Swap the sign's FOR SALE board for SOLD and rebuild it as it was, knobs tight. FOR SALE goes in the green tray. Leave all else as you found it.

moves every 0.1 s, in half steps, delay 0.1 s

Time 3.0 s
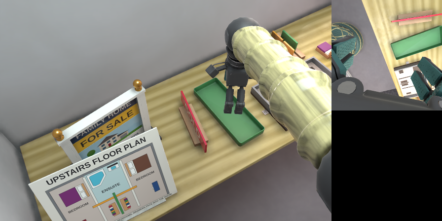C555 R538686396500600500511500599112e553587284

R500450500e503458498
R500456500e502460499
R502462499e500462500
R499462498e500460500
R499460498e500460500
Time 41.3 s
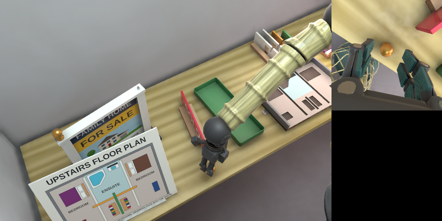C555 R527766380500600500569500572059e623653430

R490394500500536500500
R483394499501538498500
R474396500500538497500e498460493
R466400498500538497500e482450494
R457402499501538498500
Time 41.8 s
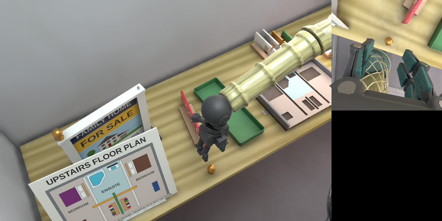C555 R522737380500600500589500545059e627646428

R447406499500538500500
R440408498500540500500
R436416498500538500500e442420483
R428422497500536500500e434426481
R422428499498536499500
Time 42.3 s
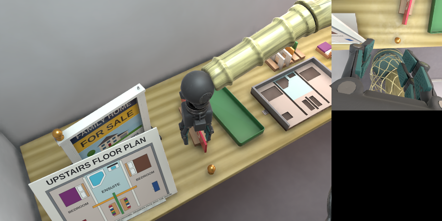C555 R507712380500600500600500509059e613623423

R419432500500536500500
R414438499500536500500e428434471
R410446498499536502500e423444472
R406454497500538503500e418448468
R402460499502538501500e413452465
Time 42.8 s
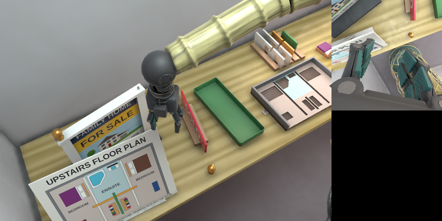C555 R483695380500600500597499474059e591605415

R399468499500538500500e409460464
R397478498499538502500e407468462
R394486498500538503500e406474461
R393494500502536501500e403484462
R394502498502536501500e403492462
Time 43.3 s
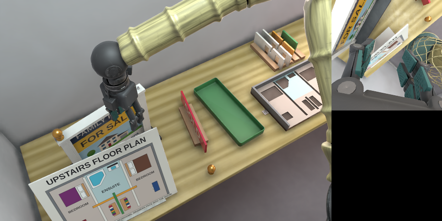C555 R454688379501600499581499441059e564597404

R394508498502536501500e401498460
R395510501502536501500e404504460
R395512501500536503500e405510458
R393514500500534503500e405516456
R398512501502534501500e408522455
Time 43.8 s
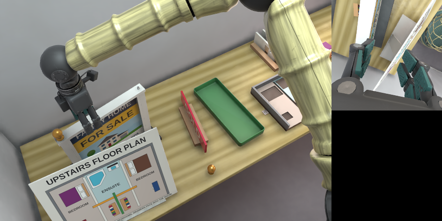C555 R424690379501600499556499417059e536599392

R402512502502534501500e412528456
R416514500502530501500e426528462
R443516501502522501500e446518468
R469514504503514502500e470502474
R490508503e490498487
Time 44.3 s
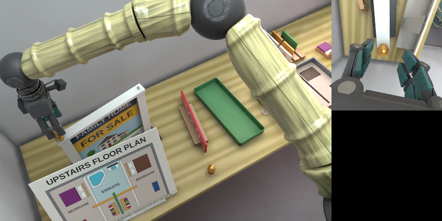C555 R402694379501600499532499405059e518604381

Re500498497
hold
hold
hold
hold
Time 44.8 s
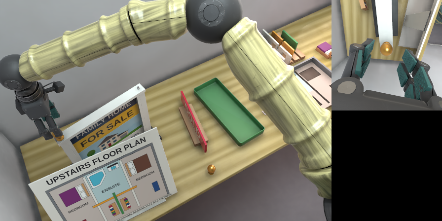C555 R402694379500600500531500405059e518604381

hold
R502500501
hold
hold
hold
R500514500500514500486e492490484
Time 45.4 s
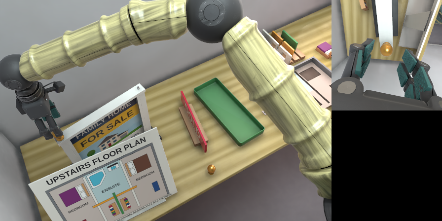C555 R402694379500600500531500405059e518604381

R500532500498530499500e483482466
R498542496498536499500e471468434
R498542496500538500500e458456398
R500536500502536501500e456462388
R502528501502530501500e459476404
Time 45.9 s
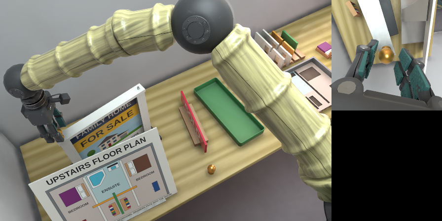C555 R402705379500600499499499400045e509596361

R500516503500518500500e475490445
Re491498480
hold
hold
hold
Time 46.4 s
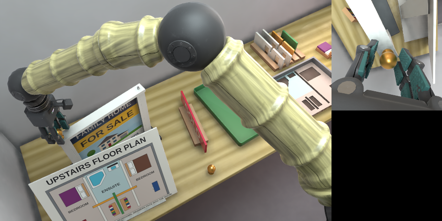C555 R402707379500600499491499400045e506595354

hold
R500500497
hold
hold
hold
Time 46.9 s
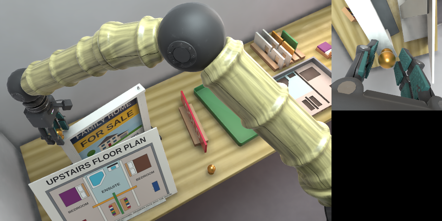C555 R401707379500600499491499400045e506594354

R500500500502500501460
R500500500502500501460
R498498499500500500460
R500498500
R500498500500476500500
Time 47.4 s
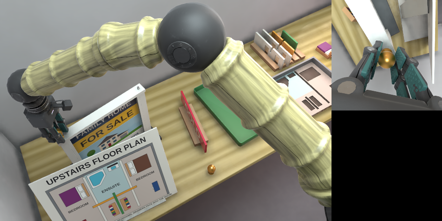C555 R401707379500600500491500400028e506594353

R500498500500432500500e513510541
R498498499500400500500
R500498500500392500500e520520559
R498498499499392502500
R500498497497392500500e520526559
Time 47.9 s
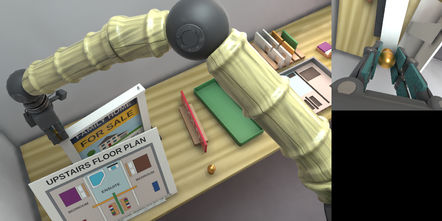C555 R401707379500600500569500428028e510598366

R500498497497390500500
R500498497497392500500e516532554
R500498497498392499500
R500498497498392499500e513534548
R500498497498392499500
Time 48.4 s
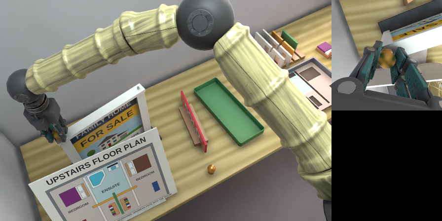C555 R401707379500600501597500524028e514606380

R500498497498392499500e509536540
R500496497498390499500
R500496497498392499500e507534533
R500496497498394499500
R500496497498392499500e505534529
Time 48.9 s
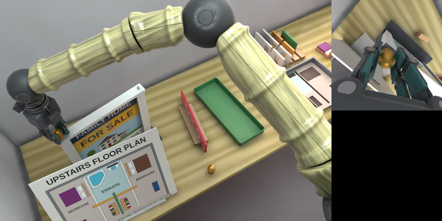C555 R401707379500600500529500596028e516615389

R500496497500390500500
R500496497500392500500e506532525
R500496497500392500500
R500496497499396502500
R500496497500396500500e504530521
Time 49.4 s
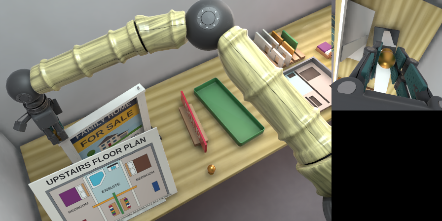C555 R401707379500600500433500575028e518623396

R498496499500396500500
R498496499498396499500
R498496499498398499500e502528514
R498496499498398499500
R498496499498396499500e501524511
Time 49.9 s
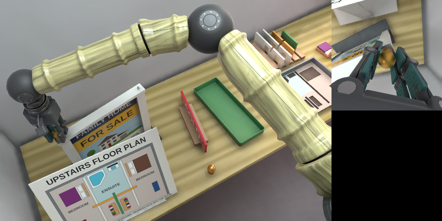C555 R402707379500600500401500485028e519630400

R498496499498398499500
R498496499500398500500e500524510
R498496499500396500500
R498496499500396500500e499518507
R497496498500398500500e500534513
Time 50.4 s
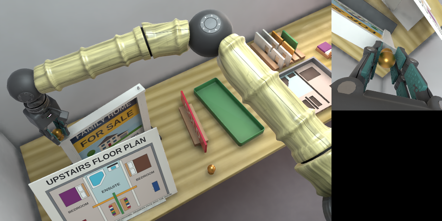C555 R402707379500600500458500409028e519636403

R497494498500410500500e496546515
R497494498500428500500
R497494498500458500500
hold
R497494498500498500500
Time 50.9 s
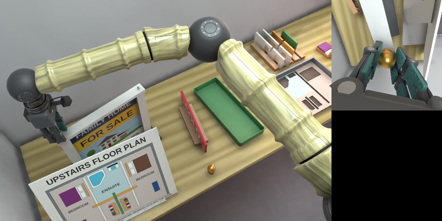C555 R402707379500600500511500401028e519643405

hold
R497494498500500500513
hold
hold
hold
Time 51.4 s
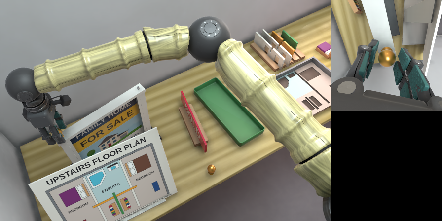C555 R401706379500600500512500401042e519642405

R501502498500506500500e500508503
R501502498500540500500e502488497
R500502500500580500500e501458486
R500498497500600500500e500434474
R501498498500604500500
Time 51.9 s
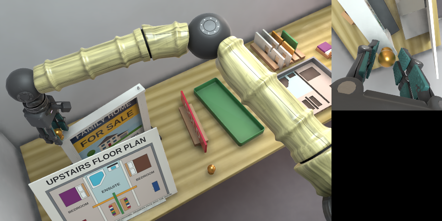C555 R401707379500600500461500408042e519635402

R501496498500602500500
R502500501500602500500
R500500500500602500500e498476486
R500498497500604500500
R500498497501604498500e497476485
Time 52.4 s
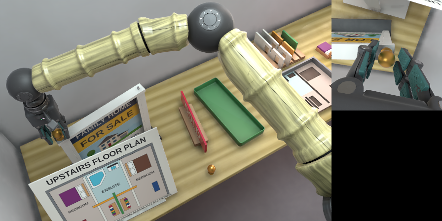C555 R401707379500600500402500481042e518626398

R500498500501604498500
R500500500500604500500
R500500500500604500500e496476482
R501498498500604500500
R501500498500606500500e495472478
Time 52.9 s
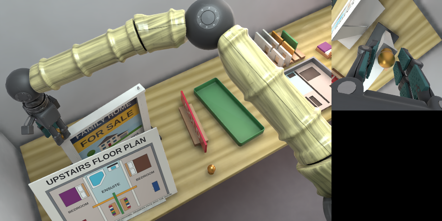C555 R401707379500600500431500572042e517619392

R500498500500606500500
R501500498500606500500e491472473
R500498500501608498500
R500498497501608498500e490470467
R498498499500608500500
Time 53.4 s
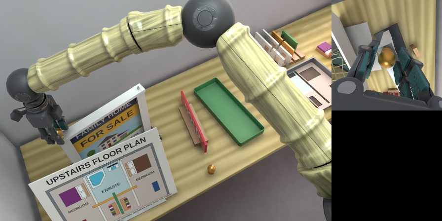C555 R401707379500600500527500596042e515610384

R501500498500606500500
R502500501500608500500e488470460
R501498498501608498500
R500500500501608498500e486474456
R498498499500608500500
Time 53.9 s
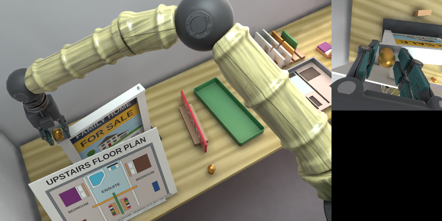C555 R401707379500600500596500527042e512602373

R500500500500608500500
R501498498501608498500e484474446
R501498498503608500500
R500500500503608500500e483480444
R500500500500608500500
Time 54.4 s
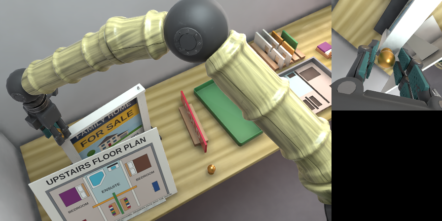C555 R401707379500600500572500430042e507595358

R500500500500608500500
R500498500500600500500
R501498498501584498500e475494432
R501500498501560498500e475498429
R500500500502530501500
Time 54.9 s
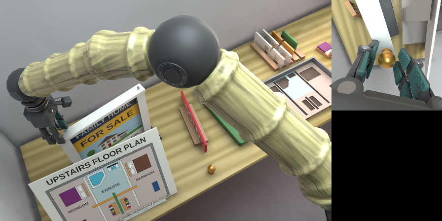C555 R401707379500600500495500400042e501593340

hold
hold
hold
hold
R500500497500498500460
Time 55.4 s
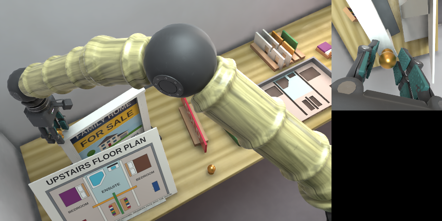C555 R401707379499600500492500400042e500593339

hold
hold
hold
R500500500500498500500
R500500500500464500500
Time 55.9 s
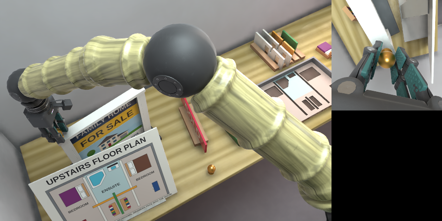C555 R401707379499600500493500400029e500593339

R500500500500420500500
R500500500500396500500
R500500500500392500500
R501500498500390500500e524510567
R501500498500390500500
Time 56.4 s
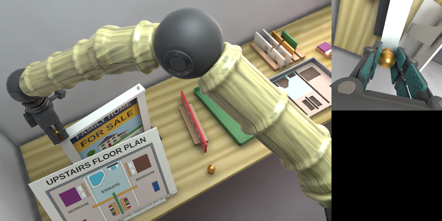C555 R401707379500600501575500434029e505594353

R501500498497392500500
R500500497497392500500e520522565
R500498497497392500500
R500498497497392500500
R500498497498392499500e517528556
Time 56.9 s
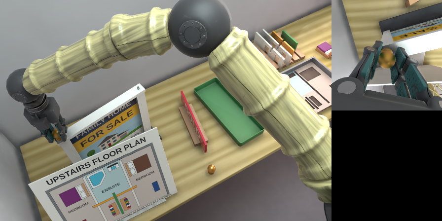C555 R401707379500600500595500531029e511599368

R500498497498392499500
R502498497498392499500
R502498497498392499500e514534547
R502498497498392499500
R501498498498392499500
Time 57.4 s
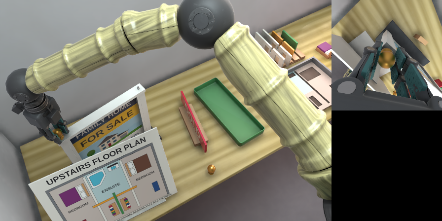C555 R401707379500600500522500598029e515608381

R501498498500392500500e510534539
R501498498499392502500
R501498498497392500500
R501498498498392499500e508534532
R501498498498392499500
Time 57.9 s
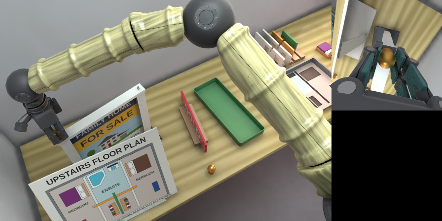C555 R401707379500600501427500569029e517616390

R501498498498392499500
R501496498498394499500e504532524
R501496498498396499500
R501496498498398499500e502530520
R500496500498396499500
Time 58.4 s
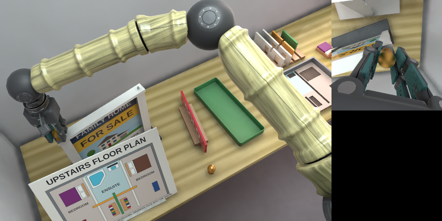C555 R402707379500600500403500475029e518624397

R498496499500396500500e500528516
R498496499500396500500
R498496499500398500500
R498496499500398500500e501524511
R498496499500404500500
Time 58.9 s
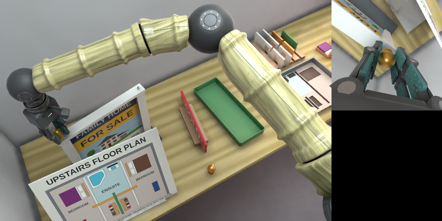C555 R402707379500600500468500405029e519631401

R498496499500422500500
R498496499500446500500e501512506
R500496497500474500500
hold
hold
